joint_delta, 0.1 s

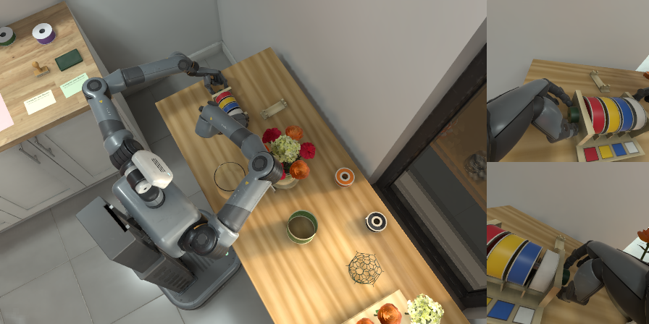R joints 106 20 -91 92 -121 89 -56, 512 116 55, 26 5 -97, 88 -42 21, 23, tips 16 19 124, 26 71 125, 6 45 65, -14 43 57. L joints 31 91 -38 102 131 -42 12, 560 303 51, -16 -70 -69, -99 11 12, 20, tips 17 -22 123, 26 -73 125, 6 -44 65, -13 -42 57. Torso joints 578. Base. Camera 42 -502 1558, 22 30 -93, 73 -68 -4

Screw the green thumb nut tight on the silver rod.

R537431443519411570602505t501496500i500505500m500499508r500499504 L666399411388373229720509t500509500i500497500m500501507r500501504 B500500500
